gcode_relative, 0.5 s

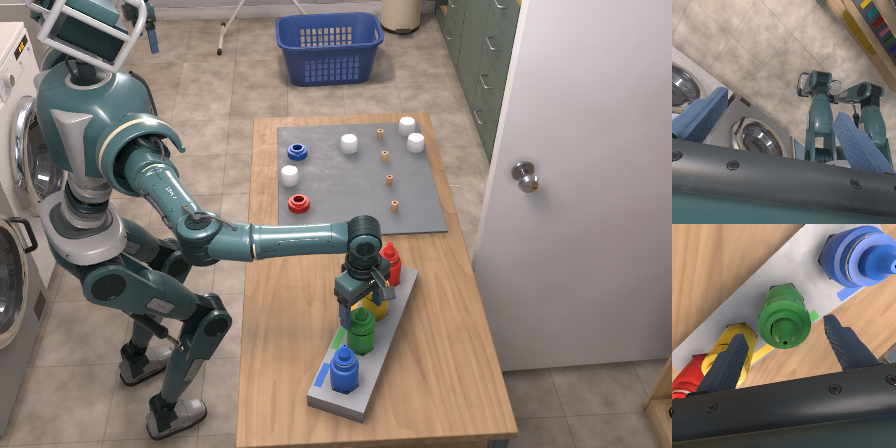R 286 -716 949, -1 -1 -100, -99 -17 1, 79. L 286 366 1077, 1 0 -100, 0 -100 0, 110. Base. Camera -250 -1434 2017, 40 61 -68, 83 -55 0

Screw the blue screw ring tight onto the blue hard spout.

T1 G91 G1 X25.8 Y67.4 Z34.4 A0.2 B0.3 C20.3 S80.8
